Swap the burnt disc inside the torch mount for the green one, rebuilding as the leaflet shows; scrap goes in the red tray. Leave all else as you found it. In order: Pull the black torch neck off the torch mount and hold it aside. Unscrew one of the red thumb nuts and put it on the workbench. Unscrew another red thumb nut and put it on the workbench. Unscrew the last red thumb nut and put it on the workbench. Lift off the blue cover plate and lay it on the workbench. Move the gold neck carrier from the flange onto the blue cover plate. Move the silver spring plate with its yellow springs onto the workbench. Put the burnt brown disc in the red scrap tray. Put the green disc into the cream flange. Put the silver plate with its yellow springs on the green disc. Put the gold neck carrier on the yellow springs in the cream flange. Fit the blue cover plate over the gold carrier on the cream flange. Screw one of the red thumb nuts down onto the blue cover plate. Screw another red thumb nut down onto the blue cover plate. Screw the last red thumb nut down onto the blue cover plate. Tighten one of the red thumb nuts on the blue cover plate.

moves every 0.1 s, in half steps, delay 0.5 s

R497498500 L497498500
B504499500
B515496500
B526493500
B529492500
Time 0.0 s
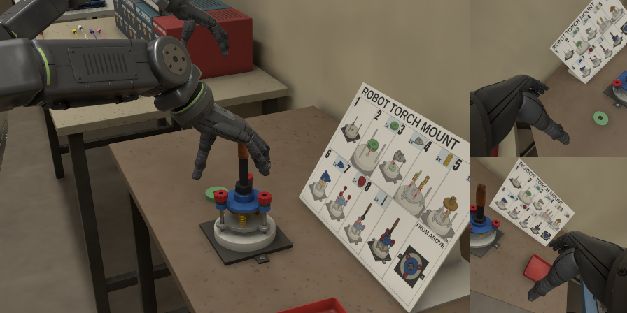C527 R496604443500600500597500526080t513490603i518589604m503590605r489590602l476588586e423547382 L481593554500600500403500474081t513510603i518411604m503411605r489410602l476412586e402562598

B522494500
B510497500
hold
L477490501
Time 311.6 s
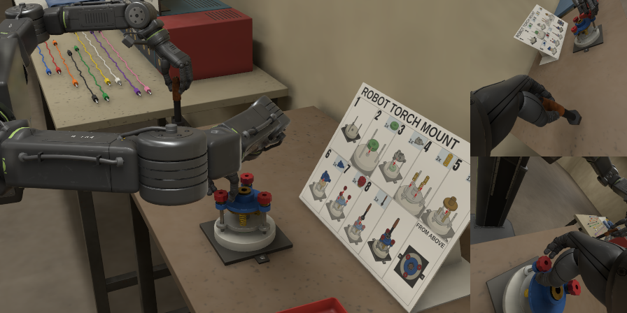C527 R491647497500600500421500562037t513515604i520564605m505564605r491534556l482533550e477590420 L460629600500600500410500543015t513476604i517447606m504449605r490455602l477454592e366590614

Rt500503500i500501500m500495500
Rt500504499i499497499m500497499
Rt501517495i499491497m500492496r500500498l500500499
Rt503527490i498486496m500487494l500500498
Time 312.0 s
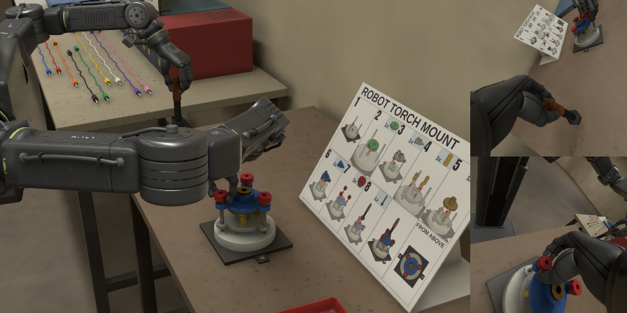C527 R491647497500600500421500562026t513519604i520558605m505558605r491534556l482533550e477590421 L460630600500600500410500543015t513476604i517447606m504449605r490455602l477454592e366590614

Rt502521493i499489497m500490495r500500497l501500498
Rl501501498
Rm499490496r500500498l501501498
Rr500500498
Rr500500498l500500498
hold
Rt503521493i498488497m500489496r500500498l500500498
hold
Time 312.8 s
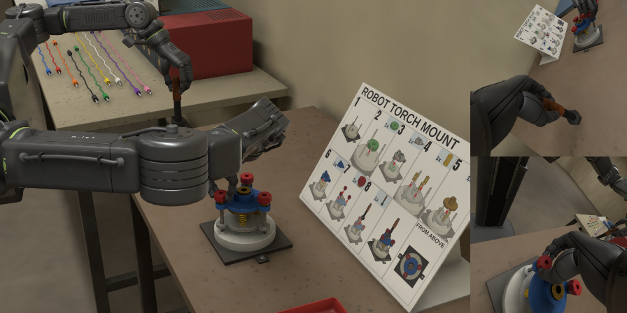C527 R491647497500600500421500562020t513523604i520556605m506555605r491534553l482534547e477590421 L460630600500600500410500543015t513476604i517447606m504449605r490455602l477454592e366590614

Rt503522492i498488496m500488495r500501498l500501498
R498498496500504500500t503523492i498487496r500501498
R500500493500528500500t503524491
R503498490500556500500r500501499
R502498487501578498500t504527489i498486495m499486493e482480437
R503498485501584498500t506528488i497484494m499484492r500501499e479470437
R501500486500586500500t508526489m498482492e479466445
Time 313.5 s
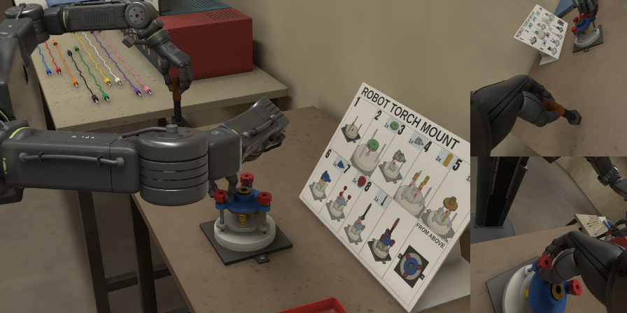C527 R491647497500600500421500562020t513523604i520556605m506555605r492534549l482535543e477590421 L460630600500600500410500543015t513476604i517447606m504449605r490455602l477454592e366590614

R498500489500586500500e479456455
R497500490500586500500e481442471
R494498491501586498500t509524490i497481493e484432488 Lt501486496
R494498491500586500500e488444499
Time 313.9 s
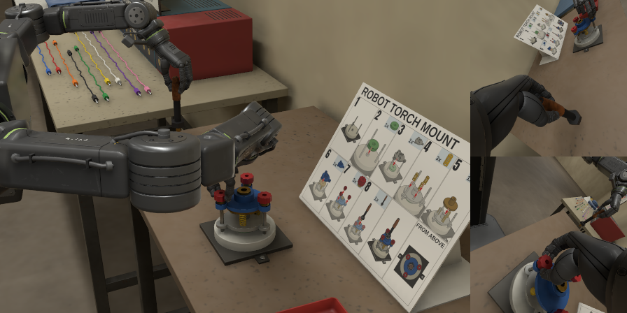C527 R491647497500600500446500584019t509525603i521557605m506557605r492535547l482535543e476589414 L460629600500600500410500543015t513476604i517447606m504449605r490455602l477454592e366590614

R490498493500586500500e493464502
R490500493502586501500e499490504
R491498496501584498500t509523490i496480493m502483492
R491498496501572498500
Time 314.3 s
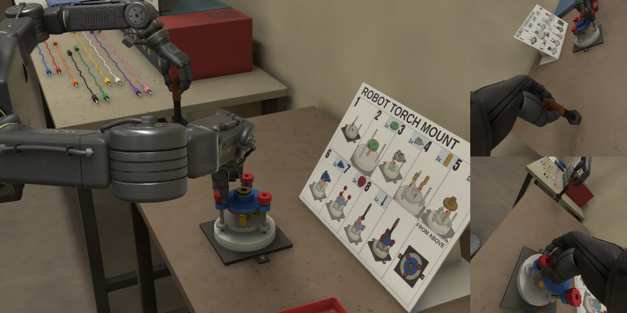C527 R491648496500600499496501600018t510527603i521558605m502556605r492536547l482535543e472581406 L460630600500600500410500543015t513476604i517447606m504449605r490455602l477454592e366590614

R492498497501560498500
R491498498501550498500
R491498498500546500500t511523490i495480493
R491498498500544500500
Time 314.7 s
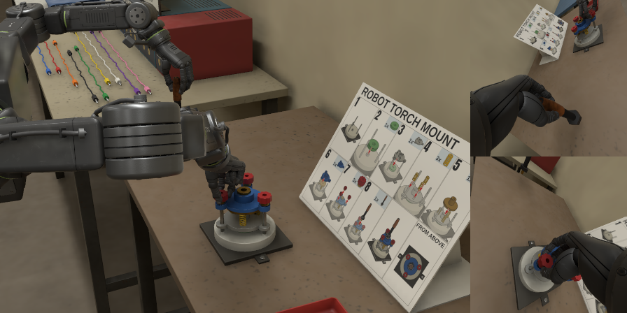C527 R490648496499600499546501589017t510527603i522558605m502556605r492536547l482535543e471574406 L460630600500600500410500543015t512476605i517447606m504449605r490455602l477454592e366590614

R491498498500546500500e512500534
R490498500500546500500t513524490i494480493e512496541
R490498500500546500500e511486545
R492498501500544500500e510486547
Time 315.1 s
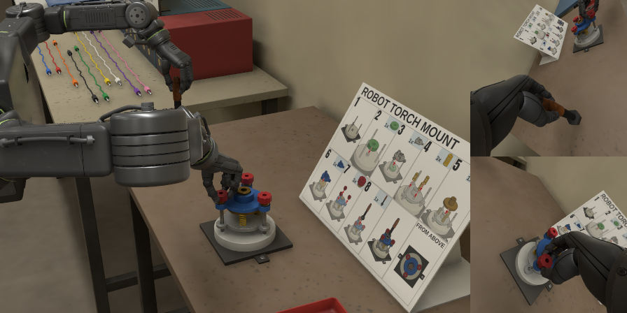C527 R490647496500600500574500567018t509527603i523557605m505556605r492536547l482535543e472577408 L460630600500600500410500543015t512476605i517447606m504449605r490455602l477454592e366590614

R493498500500544500500e508482546
R492498497499536502500
R492498497499526502500e502482534
R492498497497520500500e503484527
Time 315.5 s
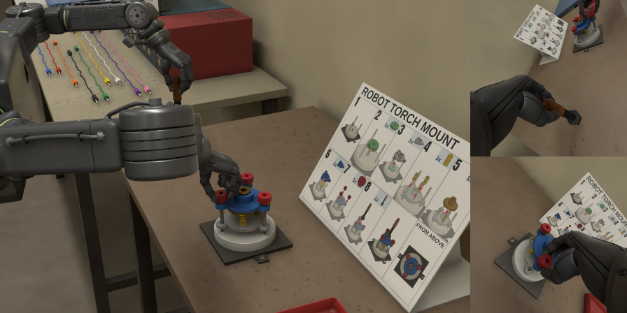C527 R490647496500600501590500544018t510526603i521558605m504557605r492536547l482535543e474577413 L460630600500600500410500543015t512476605i517447606m504449605r490455602l477454592e366590614

R492498497498516499500e501484526
R492498497500516500500e501488523
R492498497500516500500e501488523
R494498495500518500500t505523489i497482493m500480490e501488523
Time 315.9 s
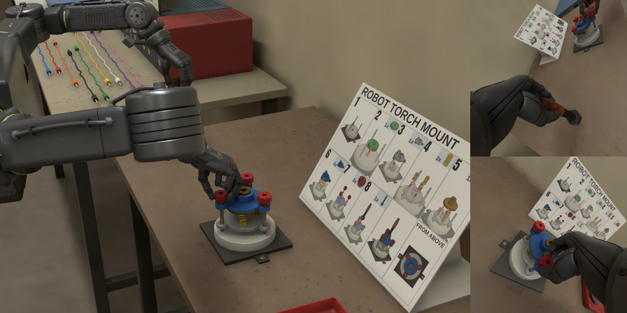C527 R489647497500600501597500522019t513525604i520557605m504558606r492536547l482535543e475575420 L460630600500600500410500543015t512476605i517447606m504449605r490455602l477454592e366590614

R492498494500516500500t501521490m500479490e499488522
R492498491500516500500t495516493i498483494e498488523
R492498491499516502500e499488519
R492498491499516502500t493515494i499484494m501479490e499490522
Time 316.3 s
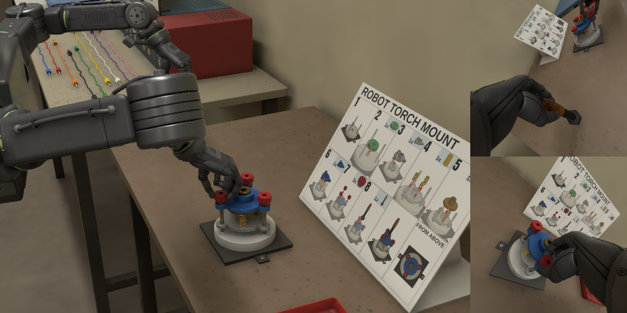C527 R489647498500600500599500513017t519527603i520556605m504558606r492536547l482535543e476572424 L460630600500600500410500543015t512476605i517447606m504449605r490455602l477454592e366590614

R492498491499518502500e499490522
R492498491500526500500t492515493m500478489e496482536
R490498493500536500500e493478550
R490498493499542502500e490474557
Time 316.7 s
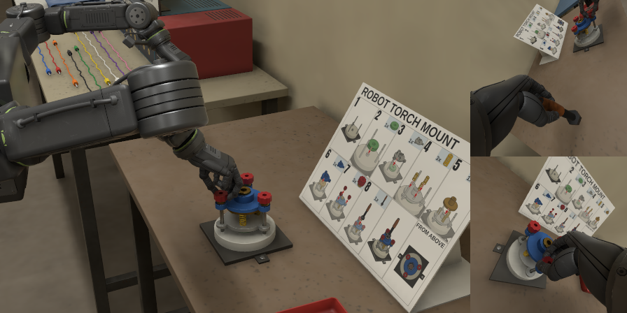C527 R490647498501600501600499504012t522531602i519554605m503558605r492536547l482535543e475570428 L460630600500600500410500543015t512476605i517447606m504449605r490455602l477454592e365590614

R493498492499546502500t497521490i497488496m507485494e487472558
R493498492499546502500e485472561
R493498492500544500500t499523489i497486495m505480492e485476554 Lt503486496i500513496
R493498492500530500500e490486537
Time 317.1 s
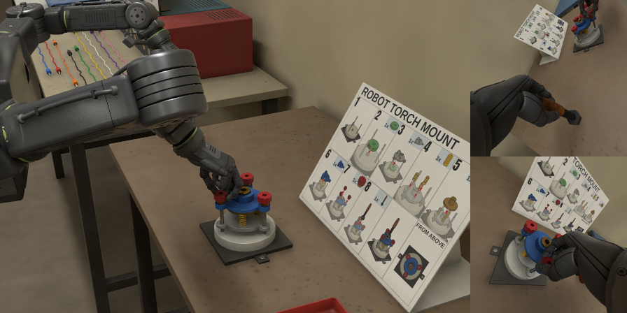C527 R490647498500600501600500492012t520530602i521552604m500557605r492536547l482535543e475567432 L460630600500600500410500543015t512476605i517447606m504449605r490455602l477454592e365590614

R493498492500516500500t499522490m500476491
Rm500475490
hold
hold
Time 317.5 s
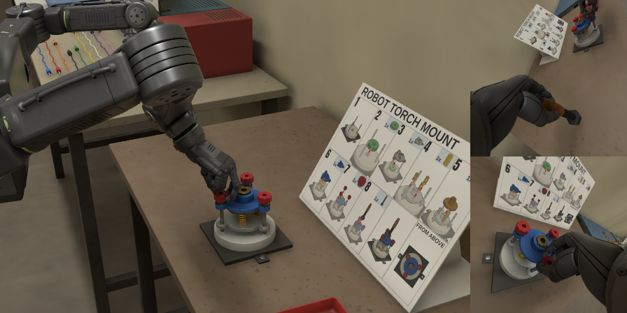C527 R490647499500600500594500466014t518530602i522553605m504560606r492536547l482535543e473562441 L460630600500600500410500543015t512476605i517447606m504449605r490455602l477454592e366590614

R495500489t499515493i497491497m498481493e499498502
R498500486t499505498i499498499m497493498e496494505
Rt500499500i501502500m498501500e496492505
Rt499499500i500503500m499502500
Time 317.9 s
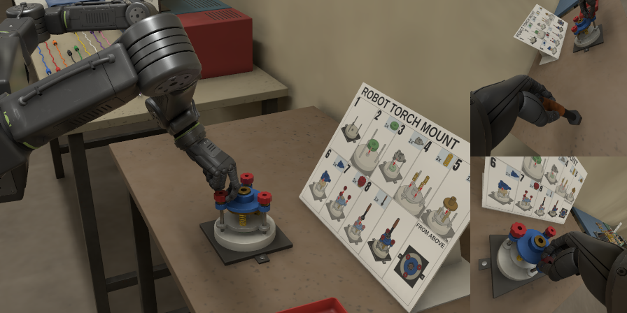C527 R490647499500600500590500457010t520532602i522550604m506560606r492536547l482535543e472560446 L460630600500600500410500543015t513476605i519448607m504449605r490455602l477454592e366590614

Rt499498500i500503500m499502500
Rt498498500i499502500m499502500
Rt496493501i499505500m499505500r500499501l500499501
Rt492487502i500510500m499505499r500498503
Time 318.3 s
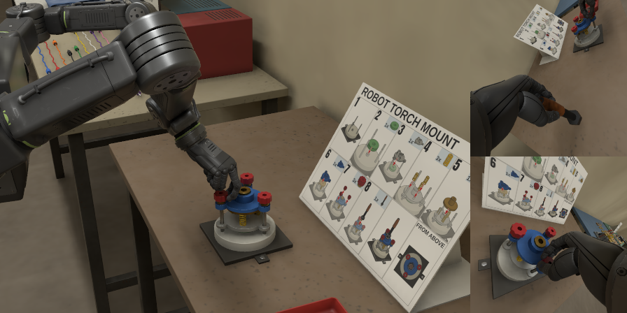C527 R490647499500600501590500457011t520531602i522550604m507560607r492536547l482535543e471559446 L460630600500600500410500543015t513476605i519448607m504449605r490455602l477454592e365590614

R496498495t489485502i499511500m499502499r500499505l500498504
R497496498t491489501i498506500m500498499r500499504l500499503e493490510
R501494496t497497500i498501500l501499505
R504494495r500500502
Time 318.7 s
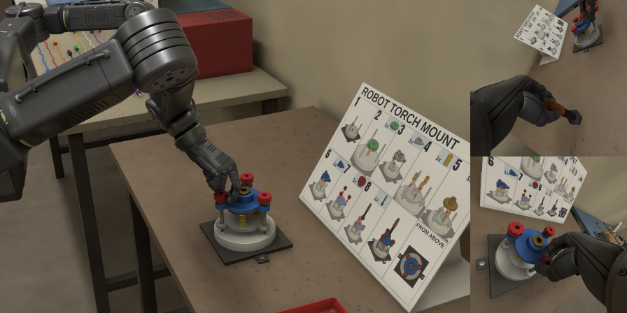C527 R490647498500600501590500457019t523528602i523555605m506563607r492536547l482535543e471559446 L460629599500600500410500543015t513476605i519448607m504449605r490455602l477454592e366590614

R504490495r500500502l501500503
R501488496
Rr500500502l500500501
hold
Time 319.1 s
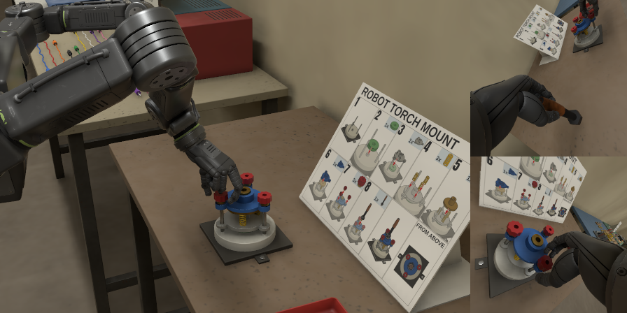C527 R490647497500600500590500457040t512513604i521566605m505565606r492534552l482533546e471558447 L460629599500600500410500543015t513476605i519448607m504449605r490455602l477454592e366590614

hold
R500480497
R502462497500498500500
R511454495500486500500
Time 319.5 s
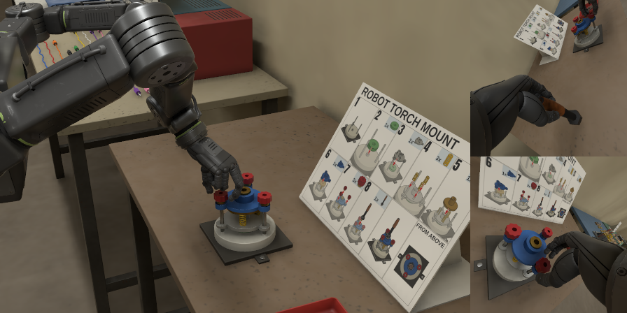C527 R491646497500600500590500456038t512514604i520565605m506564605r492534554l482533550e470557446 L460629600500600500410500543015t513476605i519448607m504449605r490455602l477454592e366590614

R516462495500468500500e486470472
R521476495500446500500e488474459
R521486495500428500500e495488439
R522494494500416500500e511524411
R525498493500412500500e522556389
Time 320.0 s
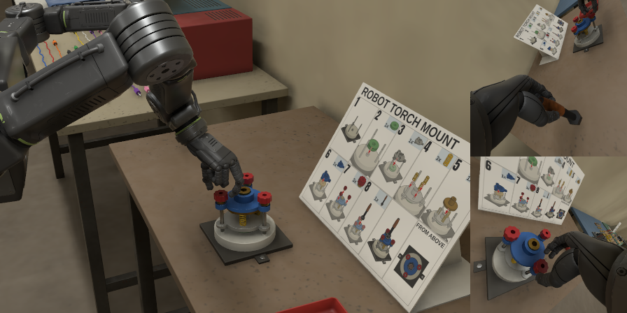C527 R491643497500600500590500457038t512514604i520565605m506564605r492534555l482533550e469555445 L460630600500600500410500543015t513476605i519448607m504449605r490455602l477454592e366590614

R529500491501412498500e522572389
R532502491501412498500e514572396
R532502491503412500500e503554418
R530502493502412501500e499548434
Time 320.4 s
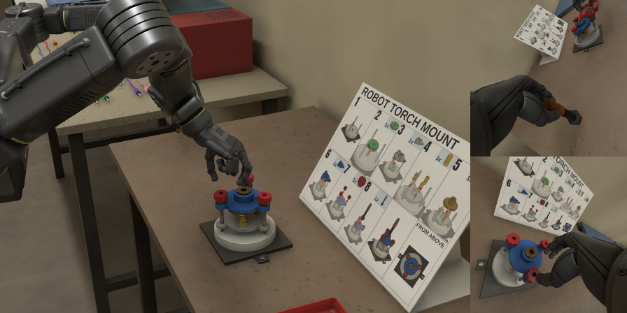C527 R494638497500600500599500484038t512514604i520565605m506564605r492534555l482533550e467550438 L460630600500600500410500543015t513476605i519448607m504449605r490455602l477454592e366590614

R530502493502412501500e498540452
R530500493503412500500e502542464
R532500494503412500500e508550479
R529502494503414500500
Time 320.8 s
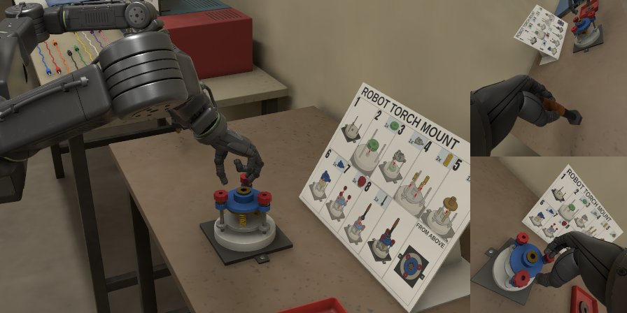C527 R499638496499600499595501531038t512514604i520565605m506564605r492534555l482533550e470560419 L460629599500600500410500543015t513476605i519448607m504449605r490455602l477454592e366590614

R522504497503416500500
R518506496503420500500
R516518495503442500500
R516530495503464500500
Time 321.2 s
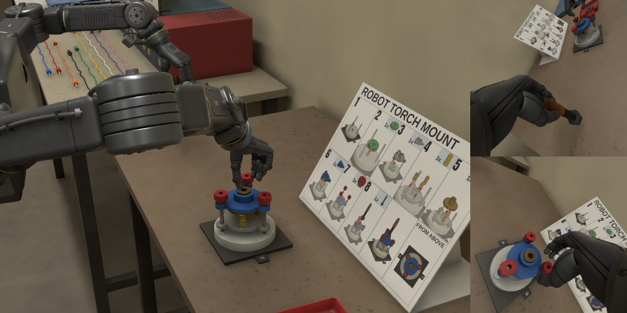C527 R505638495499600498560502580038t512514604i520565605m506564605r492534555l482533550e470568409 L460629600500600500410500543015t513476605i519448607m504449605r490455602l477454592e366590614

R511540495
R505542496
R501528498
hold
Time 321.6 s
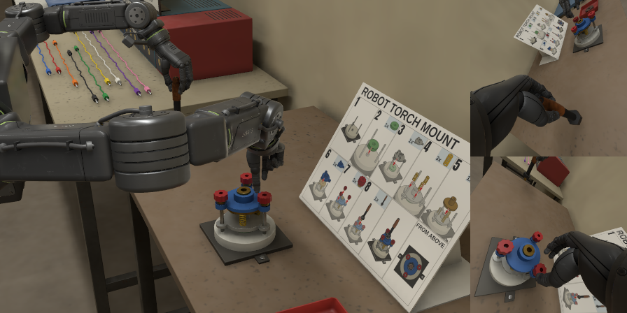C527 R510639495500600499512501599038t512514604i520565605m506564605r492534555l482533550e473580408 L460629600500600500410500543015t513476605i519448607m504449605r490455602l477454592e366590614

R498502499
hold
hold
R497502498t500504500i500496500m500495499
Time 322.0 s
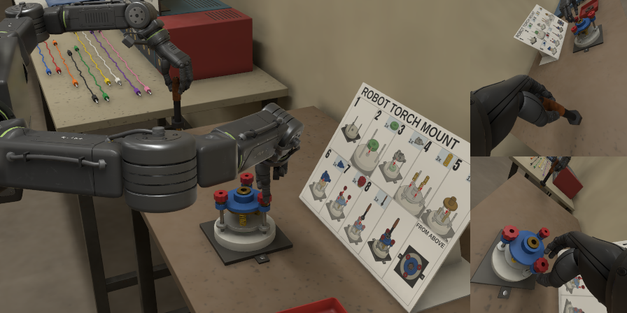C527 R512645494500600500497500600038t512514604i520565605m506564605r492534555l482533550e474587411 L460629600500600500410500543015t513476605i519448607m504449605r490455602l477454592e366590614

R497504498
Rt500504500i500496500m500495500
Rt500504500i500496500m500496500
Ri500496500m500496500
Rt500503500i500496500m500495500 Lt503486496i499513495
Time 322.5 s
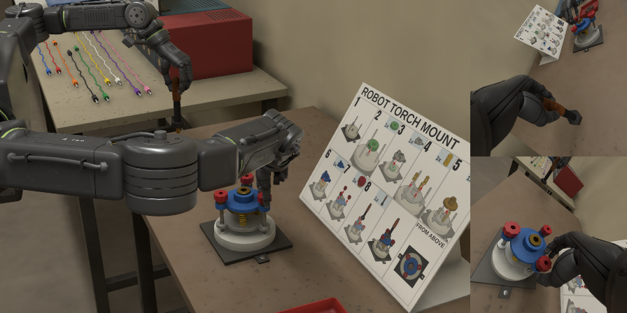C527 R512647494500600500497500600037t512514604i520564605m506564605r492534555l482533550e475588411 L460629600500600500410500543015t513476605i519448607m504449605r490455602l477454592e366590614

Rt500504500i500496500m500496500
Rt500499500i499500500m499500500
Rt501511497i499496499m499495498r500500499l500500499
Rt502524492i498490497m499490495r500500498l500500498
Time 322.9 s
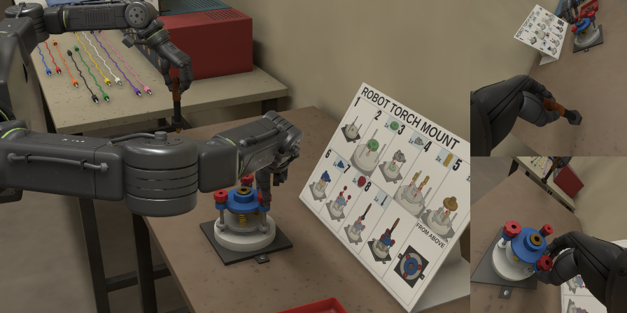C527 R512648494500600500497500600026t512519604i520559605m506558605r492534555l482533550e475588411 L460629600500600500410500543015t513476605i519448607m504449605r490455602l477454592e366590614

Rt504531487i498485495m500486493r500500497l501500498
Rm500486494l501500498
Rt504530488i498484495m500485494r500500498l501500498
Rr500500498l500500498
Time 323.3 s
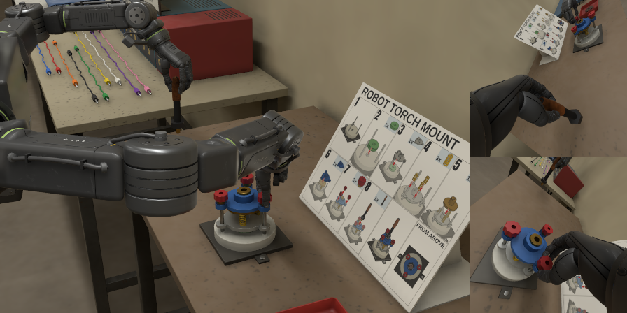C527 R512648494500600500497500600024t512520604i520557605m505556605r492534555l482533550e475588411 L460630600500600500410500543015t514476605i519448606m504450605r490455602l477454592e366590614

Rr500500498l500500498
Rr500500498l500500498
hold
Rr500501498l500501498
hold
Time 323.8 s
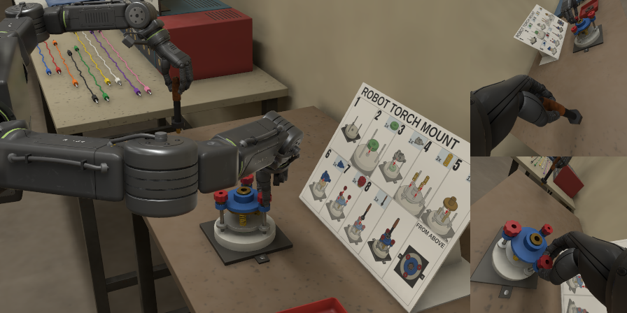C527 R512648494500600500497500600020t512523604i520556605m506554605r492534552l483533547e475588411 L460629600500600500410500543015t514476605i519448606m504450605r490455602l477454592e366590614

hold
R498500496500504500500e500492503
R496500492500528500500r499501499l500501499
R495500489500556500500
R494500488500578500500
R491500486500584500500
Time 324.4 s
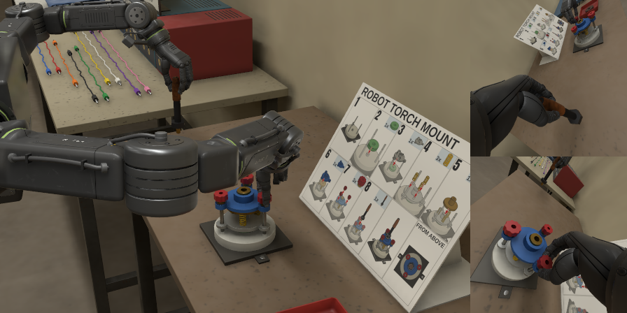C527 R512648494500600500497500600020t512522604i520556605m506554605r492534548l482534544e475588411 L460629600500600500410500543015t514476605i519448606m504450605r490455602l477454592e366590614

R488500489500584500500t505528488m498483492r500501499e494454505
R489500492500582500500e499488504
R489500495500572500500t507526489i497482494m498480491
R491500496500558500500
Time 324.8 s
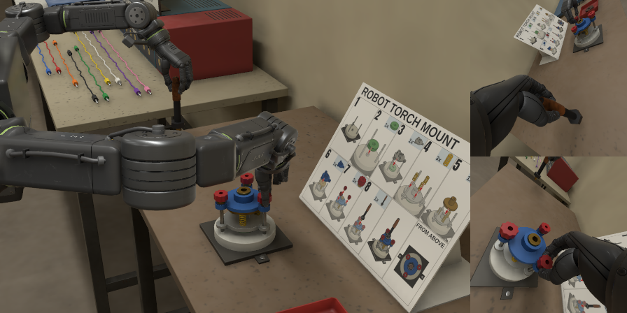C527 R512648494500600500512500599020t511523604i520556605m507555605r491535547l482535543e474584409 L460630600500600500410500543015t514476605i519448606m504450605r490455602l477454592e366590614

R491500496500548500500
R491498496500544500500
R490498497500544500500
R490500497500544500500
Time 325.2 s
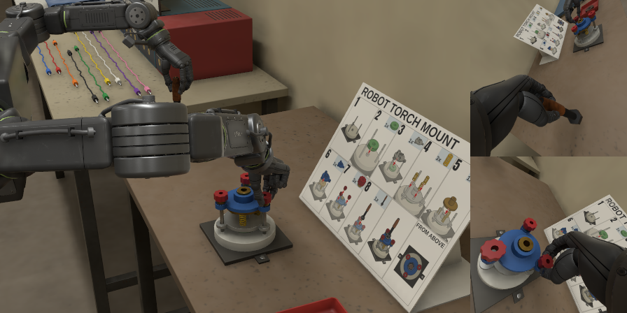C527 R511648494500600499558501581019t510526603i520558606m507558606r491536547l482535543e472576409 L460630600500600500410500543015t514476605i519448606m504450605r490455602l477454592e366590614

R491500498500544500500e509498532
R490498500500542500500
R490498500500542500500
R490498500500542500500
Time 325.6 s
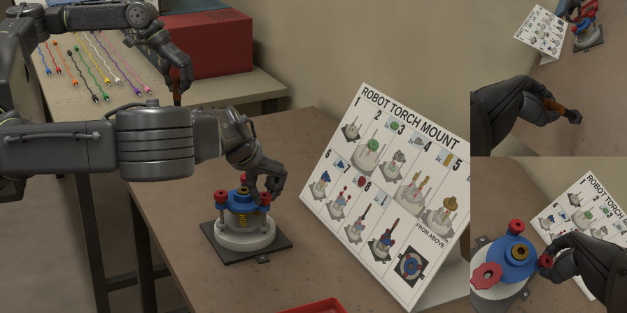C527 R511648494500600500582500558020t512525604i520558606m508557606r491536547l482535543e473577411 L460630600500600500410500543015t514476605i519448606m504450605r490455602l477454592e366590614

R490500500499544502500e508490543
R492500501499544502500e507486548
R490498503499544502500t507525489i498481493m497479490
R490498503500544500500e506492549
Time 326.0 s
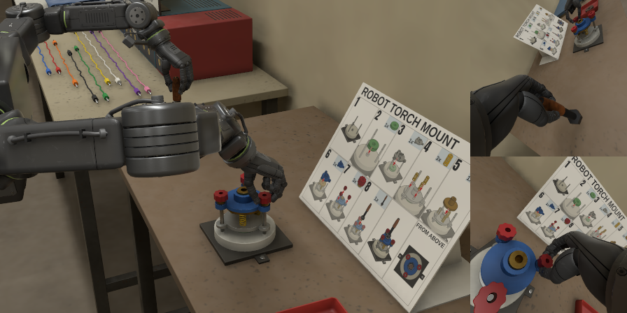C527 R511648494500600500594500534020t512525604i520558606m508557606r491536547l482535543e474577415 L460630600500600500410500543015t514476605i519448606m504450605r490455602l477454592e365590614

R492500504500544500500e503480554
R491498506500542500500e500474557
R491498506500542500500t509526489i495483494m494478490e496470559
R491498506500540500500e496476556
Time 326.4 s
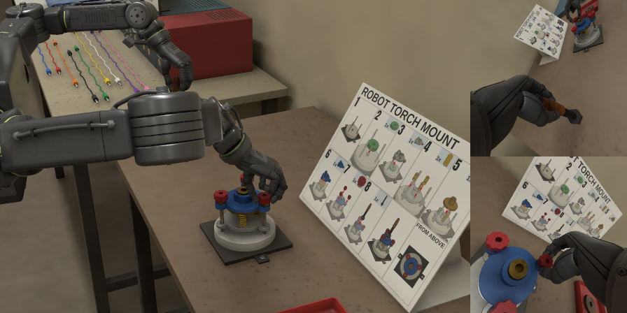C527 R511648494500600500600500508020t511525604i520558606m508557606r491536547l482535543e476576421 L460629599500600500410500543015t514476605i519448606m504450605r490455602l477454592e366590614

R492498504499530502500e496486542
Ri497480493m505489495e499496522
hold
hold
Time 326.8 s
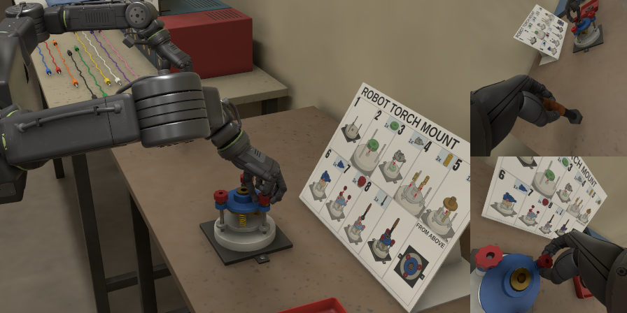C527 R511648494500600500598500481019t511525604i523556605m510557605r491536547l482535543e476572429 L460629599500600500410500543015t514476605i519448606m504450605r490455602l477454592e366590614

Rt504524489m502486493
R498498506t503519493i496483495m501489495
R502496504t501507498i499494499m500496499e498496506 Lt503485496i498514495m500501500
R507494500t500499500i500501500m500501500e496490505
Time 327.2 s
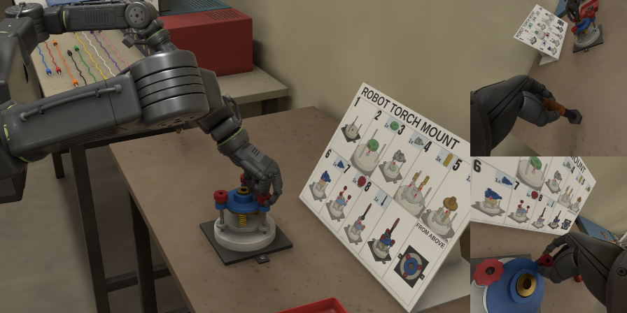C527 R511648494500600500593500463017t514526604i521559606m500553604r491536547l482535543e476569436 L460629599500600500410500543015t514476605i519448606m504450605r490455602l477454592e366590614

R508492499m500502500e494482508
R507492500t501500500i500502500m500502500e496486509
R503490500t501500500i500503500m500502500e495486506
R501488498t501496500i500506500m500505500r500499501l500500501
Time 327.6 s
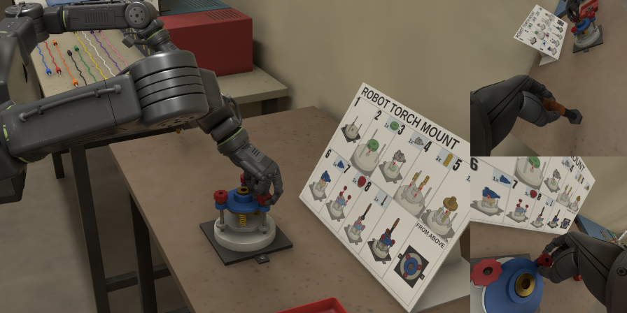C527 R511648494500600499593500463018t515526604i522559606m503554605r491536547l482535543e476569437 L460629599500600500410500543015t514476605i519448606m504450605r490455602l477454592e366590614

Rt500493500i499505500m502508500l501498502
Rt499493500i499502500m502506500r500500504l500498504
Rt499496500i498499500m502503500r500499503l500499503
Rt499499500r500499506
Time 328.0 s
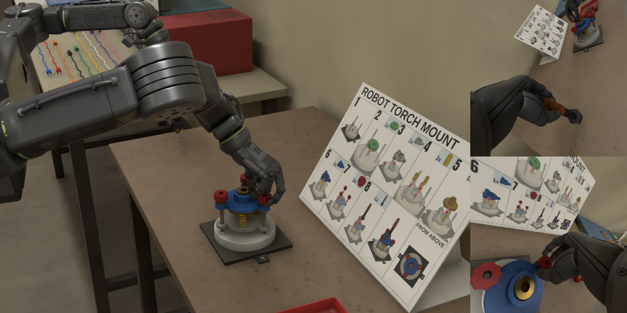C527 R511647494500600499593500463023t514522604i522560606m502556605r491536547l482535543e475567438 L460629600500600500409500543015t514476605i519448606m504450605r490455602l477454592e366590614

Rm501500500l500500501
R500498497501496498500r500500504l501500501
R500498497501472498500
R498498496501444498500r500500501l500500501
